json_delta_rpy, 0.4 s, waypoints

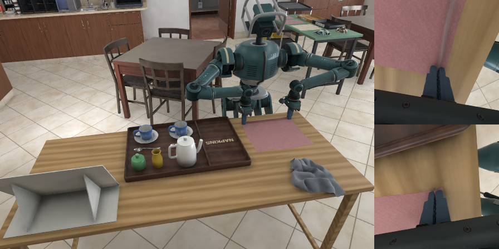R 281 -140 13, 1 0 -100, -100 0 -1, 2. L 276 150 13, -1 -1 -100, -100 -1 1, 2. Base. Camera 1500 -610 863, -83 9 -56, 13 99 -4

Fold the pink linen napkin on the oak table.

{"right": {"position": {"x": 5.0, "y": -0.5, "z": 17.3}, "rotation": {"roll": 0.0, "pitch": 0.0, "yaw": 0.5}, "grip": 0.00}, "left": {"position": {"x": 5.5, "y": 0.2, "z": 16.9}, "rotation": {"roll": 0.0, "pitch": 0.1, "yaw": 0.5}, "grip": 0.05}, "base": {"forward": 0.1, "left": -0.2, "turn_left": 0.0}}
